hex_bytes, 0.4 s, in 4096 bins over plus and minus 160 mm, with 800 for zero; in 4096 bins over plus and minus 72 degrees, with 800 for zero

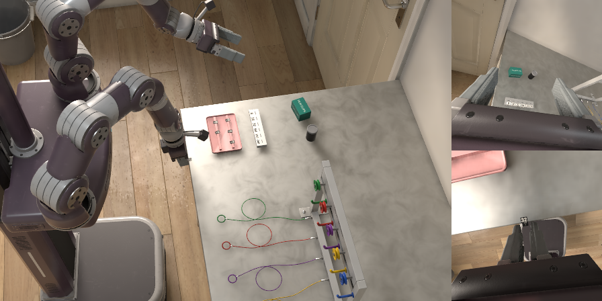R -120 1685 1008, 15 99 2, 17 0 -99, 16. L 45 1415 1223, 89 44 -8, 7 -31 -95, 94. Camera 1695, 1 85 53, 100 -1 0

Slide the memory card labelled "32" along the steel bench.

80D8087C080478E7F8D388017F6806800800800000
